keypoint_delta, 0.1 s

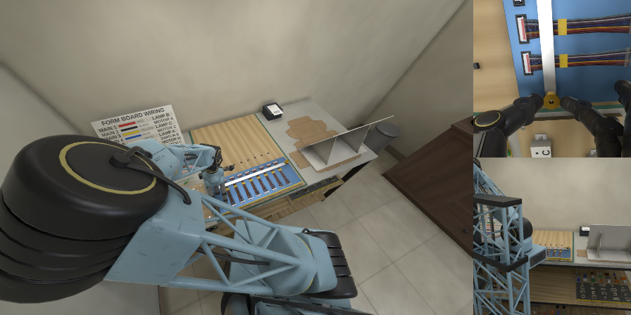R -110 769 372, 0 100 -1, 27 -1 -96, 22, tips 0 -25 176, 30 96 176, 0 21 178, -30 95 176. Base. Head 7 54. Camera 828, 0 81 59, 100 0 0

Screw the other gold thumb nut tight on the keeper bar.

R500501499488499500512499501t500500500i500500500m500500500r500500500 B500500500
